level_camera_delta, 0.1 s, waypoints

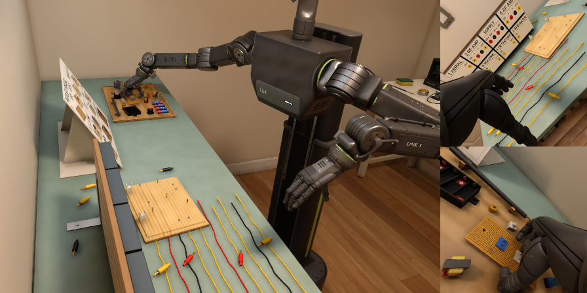R -368 669 1625, 0 100 -1, -93 0 -36, 34, tips 13 7 93, 13 70 94, 5 37 62, -8 34 55, -18 33 50. L 241 502 682, 0 100 0, 97 0 23, 81, tips 13 10 103, 18 -89 104, 3 -90 105, -11 -90 102, -24 -88 86. Base. Camera 679, 4 48 88, 100 -8 0

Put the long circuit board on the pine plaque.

R500501500501499500495t500503498i500498500m500500500r500500500l500500500 L501500500500499500500 B500500500
